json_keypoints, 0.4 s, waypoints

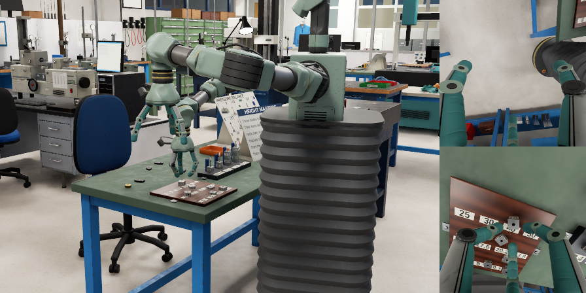R 529 -96 53, 0 0 -100, -50 -87 0, 39, tips 0 -27 147, 24 14 147, -24 14 147. L 424 420 304, 0 0 -100, 0 -100 0, 142, tips 0 82 147, 71 -41 147, -71 -41 147. Base. Camera -39 1744 582, 22 -95 -22, -97 -22 1
{"right": {"points": [528.4, -95.1, 172.6, 543.3, -69.9, 52.5, 513.8, -121.1, 52.7], "thumb": [0.0, -27.4, 146.7], "index": [23.6, 14.1, 146.9], "middle": [-24.1, 13.8, 147.0]}, "left": {"points": [424.5, 420.1, 423.6, 424.4, 339.0, 303.6, 424.3, 501.1, 303.6], "thumb": [0.0, 82.0, 146.6], "index": [71.1, -41.0, 146.5], "middle": [-71.1, -41.1, 146.5]}, "base": [0.0, 0.0, 0.000]}

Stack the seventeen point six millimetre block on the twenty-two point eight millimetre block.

{"right": {"points": [537.4, -96.5, 152.6, 552.5, -71.2, 32.5, 522.8, -122.6, 32.6], "index": [23.6, 14.3, 146.9], "middle": [-23.6, 13.4, 147.1]}, "left": {"points": [424.5, 419.8, 423.7, 424.4, 338.7, 303.7, 424.3, 500.8, 303.6]}, "base": [-0.2, -0.1, 0.000]}
